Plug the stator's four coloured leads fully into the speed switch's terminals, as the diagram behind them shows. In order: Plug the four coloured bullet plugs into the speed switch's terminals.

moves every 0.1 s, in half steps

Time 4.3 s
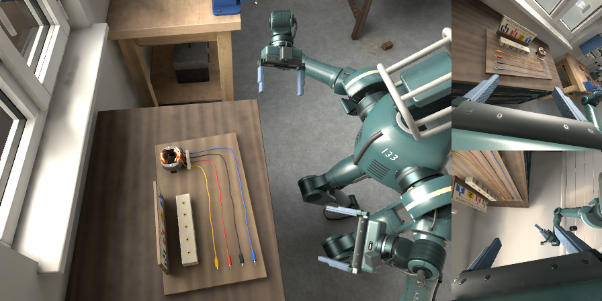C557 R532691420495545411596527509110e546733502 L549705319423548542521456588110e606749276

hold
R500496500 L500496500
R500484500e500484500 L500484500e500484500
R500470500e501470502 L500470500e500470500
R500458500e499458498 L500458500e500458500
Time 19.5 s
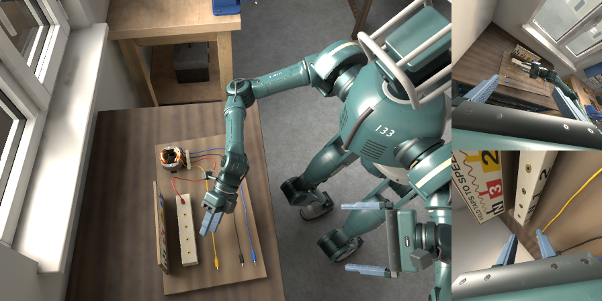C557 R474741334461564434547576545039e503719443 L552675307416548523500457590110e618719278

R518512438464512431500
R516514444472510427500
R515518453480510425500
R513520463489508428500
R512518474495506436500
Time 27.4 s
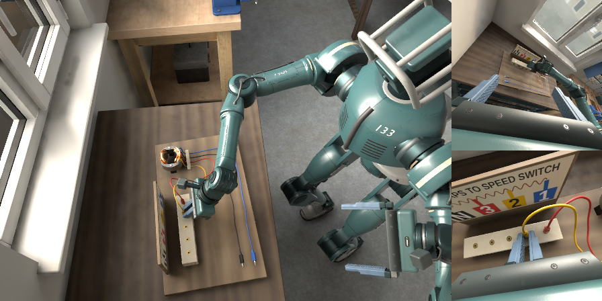C557 R456749352442581491485500599010e503700431 L552675307416548523500457590110e618719279

hold
R502496499
hold
hold
R502496499500500500516
hold
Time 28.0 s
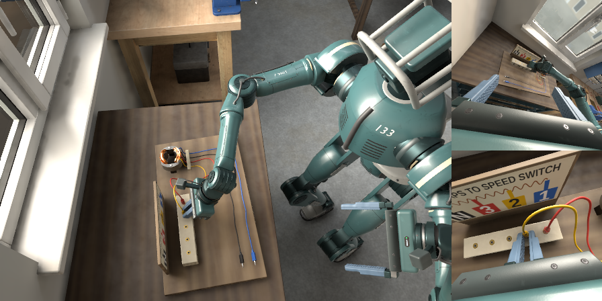C557 R456749352443582491484500599015e503699430 L552675307416548523500456590110e618719278

hold
hold
hold
hold
R508498501497502500500
R524490500493504501500
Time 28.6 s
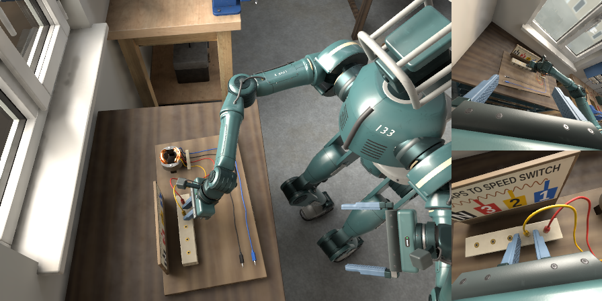C557 R457749352443582491485501599026e503699431 L552675307416548523500456590110e618719278

R540480495479510503500
R552474487457518502500e490514538
R560476478441526498500
R566480467431528490500
R570482459428526480513
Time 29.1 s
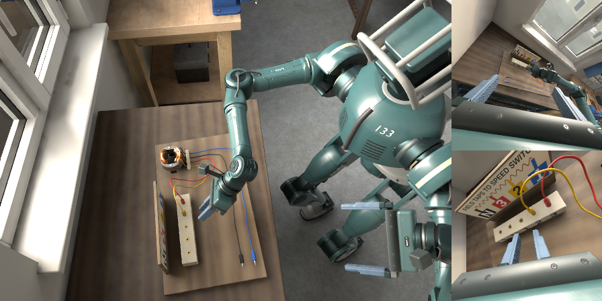C557 R469743349441575472500535594026e501703440 L552675307416548523500456590110e618719278

R572488455430524470500
R568494450433522462500
R566498448437520454500
R564502448443516446500
R561506448449514441500
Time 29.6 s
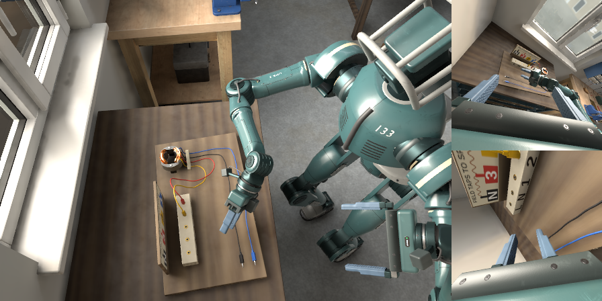C557 R488741336455565439538576553039e502718443 L552675307416548523500456590110e618719278

R556510452458512436500
R553512455464512431500
R547514463472512427500
R541518468479510423500
R533520474487508427500
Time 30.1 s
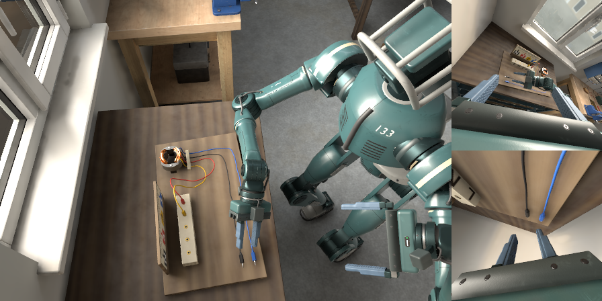C557 R503744323491559420588542521039e508732440 L552675307416548523500457590110e618719278

R526518481495506436500
R518514490500504450500
R512512495503502463500
R504510499503502479500
R503508500502500490500
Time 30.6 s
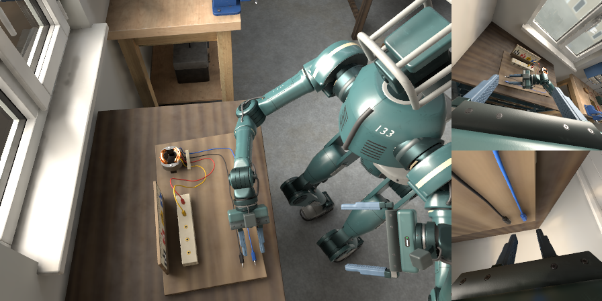C557 R508748320513557419599501516039e511736437 L552675307416548523500457590110e618719278

R500504500
R500502500
hold
hold
hold
R500518500500502500487
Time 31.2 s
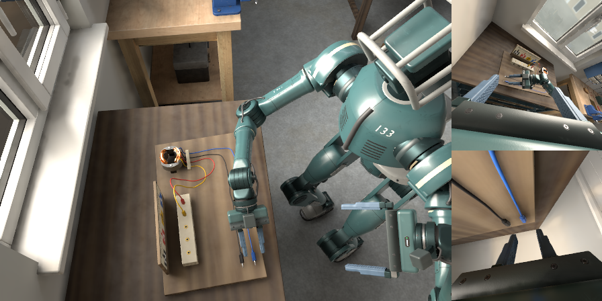C557 R508749320514557419599500517038e511736436 L552675307416548523500457590110e618719278

R500534500
R500538500500502500500
R500530500
R500522500
R499512498
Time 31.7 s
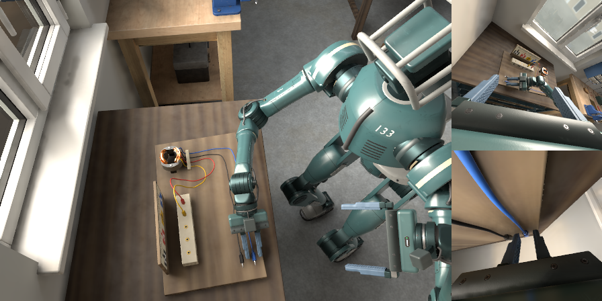C557 R508757320513557419599500515026e513740437 L552675307416548523500457590110e618719278

R500506500
hold
hold
R500504500500500500474
hold
hold
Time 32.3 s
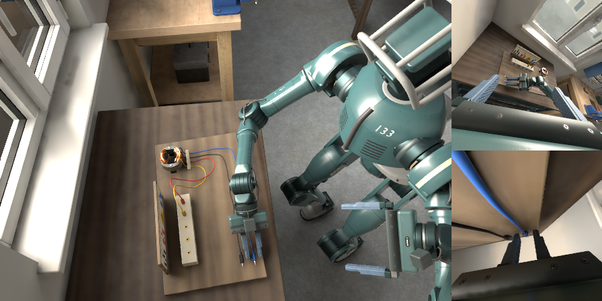C557 R508757320512557418599500515026e513740438 L552675307416548523500457590110e618719278

hold
hold
hold
hold
hold
hold
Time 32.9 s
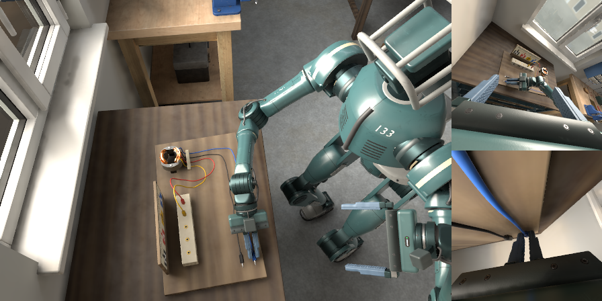C557 R508757320512557418599500515010e513740438 L552675307416548523500457590110e618719278

hold
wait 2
R497490503501500510500
R493476504500498524500
R484462503499496545500
R477460507501494560500
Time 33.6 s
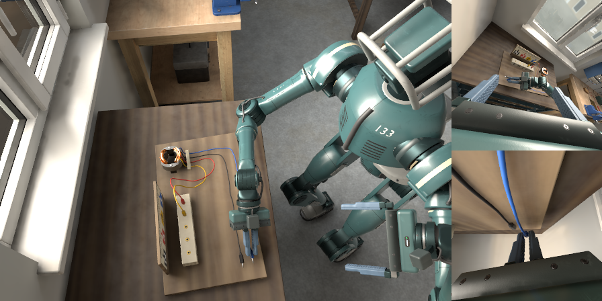C557 R505751321500558419595524517010e511737438 L552675307416548523500457590110e618719278

R468458514506492569500
R459458519514490575500
R450462524524490574500
R447470527530490569500
R439476531537488565500
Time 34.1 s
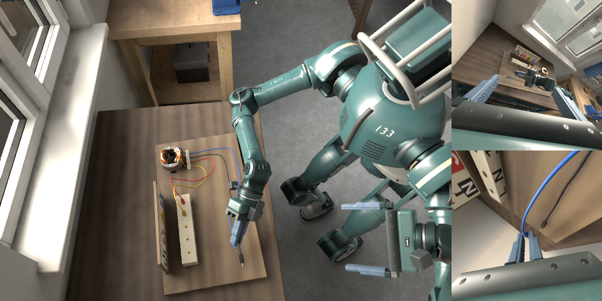C557 R493742327467562429558573536010e505724439 L552675307416548523500456590110e618719278

R436478533545486562500
R432482534551486556500
R431490536557484551500
R432496534562480542500
R432498534567478535500
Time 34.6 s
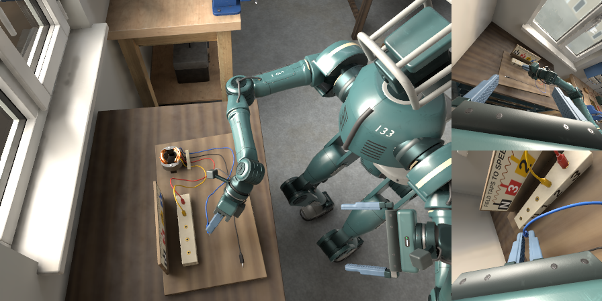C557 R474738336444570456514560579010e502707436 L552675307416548523500457590110e618719278

R435504532570476527500
R440510528570476517500
R449514520563476509500
R459514514552476503500
R472512508538480499500
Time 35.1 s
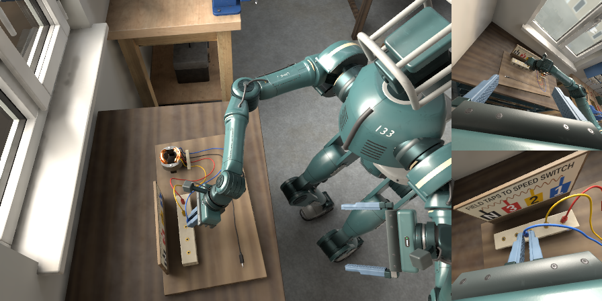C557 R460741342442580487489509599010e505697424 L552675307416548523499457590110e618719278

R481510506526486496500
R487508500514494498500
R492504499
hold
hold
hold
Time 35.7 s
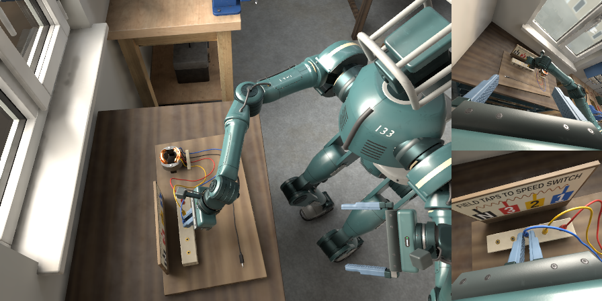C557 R458743342443582492485500599010e507697420 L552675307416548523500457590110e618719278

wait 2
R500508500
R500514500
R498514501
R500510500
R500508500
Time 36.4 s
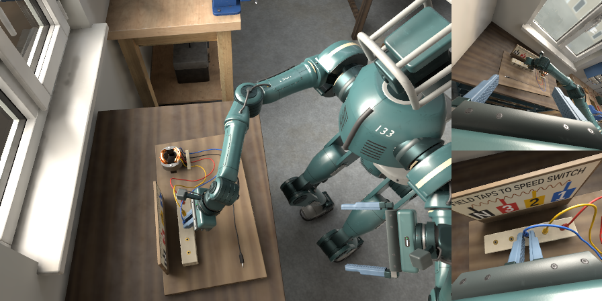C557 R458745342443582492485500599010e507698420 L552675307416548523500456590110e618719278

R502508499
R500508500
R503508500
R503506500
hold
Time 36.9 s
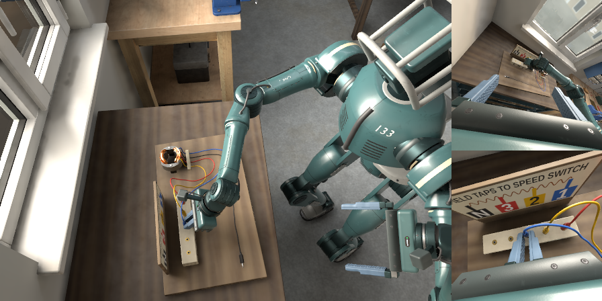C557 R458747342443581491485500599010e507698420 L552675307416548523500457590110e618719278

hold
R500514500
R500522500
R500528500
R500532500
R500538500
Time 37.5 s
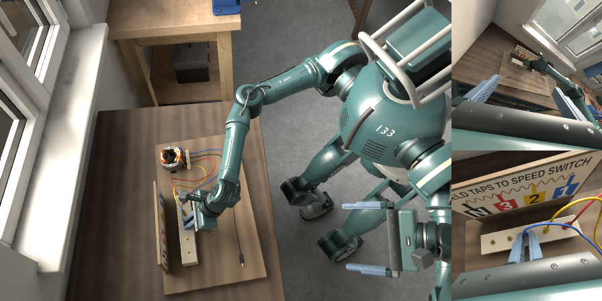C557 R458748342442581491485500599010e507700420 L552675307415548523500457590110e618719278

R500540500
R500540500
R500538500
R503520500
R503502500
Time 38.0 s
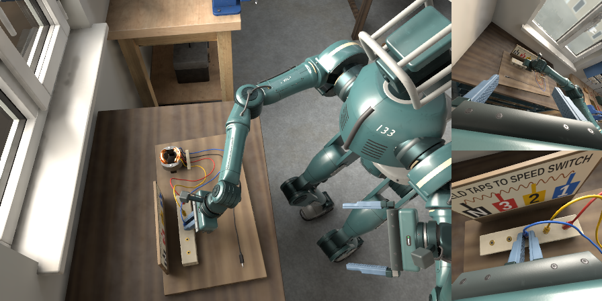C557 R457749342441580491485500599010e507700420 L552675307415548523500457590110e618720278

R502498499
R502496499
hold
hold
R502496499499498498516
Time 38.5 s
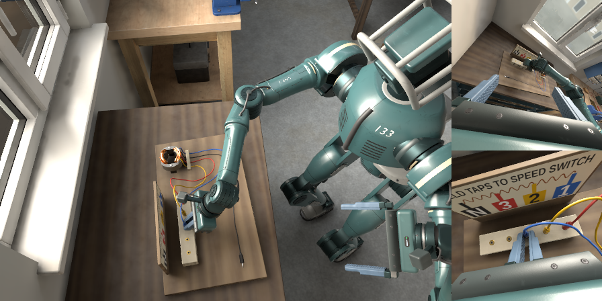C557 R457749342443582492485499599010e507700419 L551675307416548523500456590110e618719278

hold
R503496500500500500500
hold
hold
hold
R508496501496502501500
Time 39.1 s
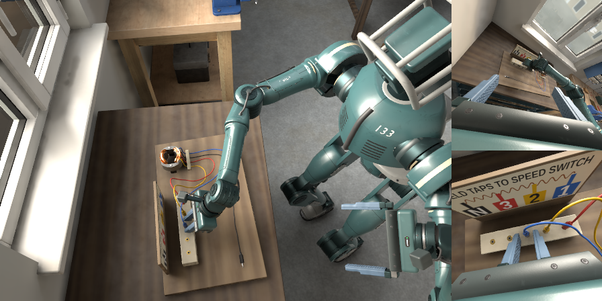C557 R458749342443582491485500599026e507699420 L552675307416548523500457590110e618719278

R523488502493504501500
R536480499479510503500
R545476491457520502500e481508545 Le498500501
R553478481441526498500e482520550
R557480475431528490500e485528550
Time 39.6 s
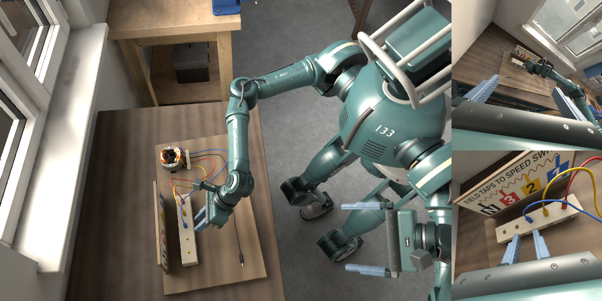C557 R468744340441577475498529596026e504700429 L552675307416548523500456590110e617719279

R558484469428526480513e490542540
R555488466430524470500
R553494463433522462500
R550498460437520454500
R547502460445516447500
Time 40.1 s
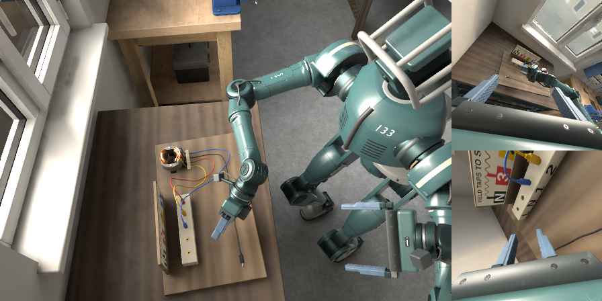C557 R483741331453566441533575557039e503714437 L552675307416548523500456590110e618719279

R544506462449514441500
R541508465455514436500
R538512468464512431500
R535516470472510427500
R530518474480510425500
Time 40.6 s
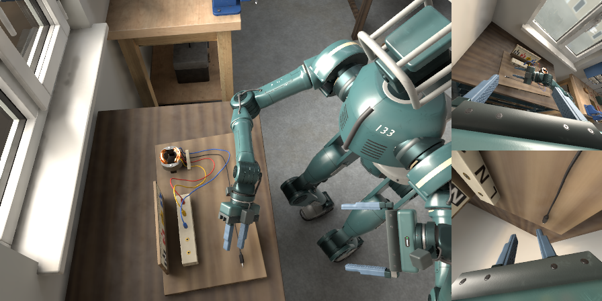C557 R494743322483559421581554523039e507728438 L552675307416548523500456590110e618719279

R526518481489508428500
R518518487495506436500
R512516492498504449500
R509512498501502465500
R507508499503502479500
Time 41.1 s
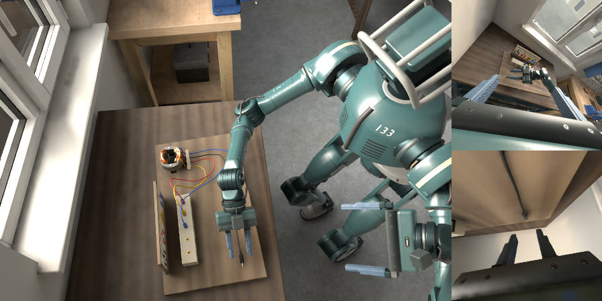C557 R498748318511557419599505517039e510733434 L552675307416548523500457590110e618719279

R502506499502502490500
R500506500
hold
hold
hold
